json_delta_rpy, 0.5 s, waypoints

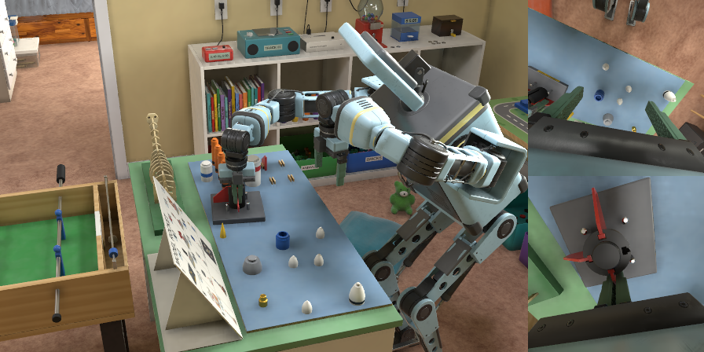R 634 -210 79, 0 1 -100, -95 32 1, 3. L 455 45 261, 0 0 -100, 0 100 0, 110. Base. Camera 1272 1357 1096, -37 -79 -48, -91 42 0

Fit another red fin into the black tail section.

{"right": {"position": {"x": -0.4, "y": -0.6, "z": -5.6}, "rotation": {"roll": -0.4, "pitch": 0.0, "yaw": 0.4}, "grip": 0.20}, "left": {"position": {"x": 0.0, "y": -0.1, "z": 0.0}}, "base": {"forward": -0.1, "left": -0.1, "turn_left": 0.0}}
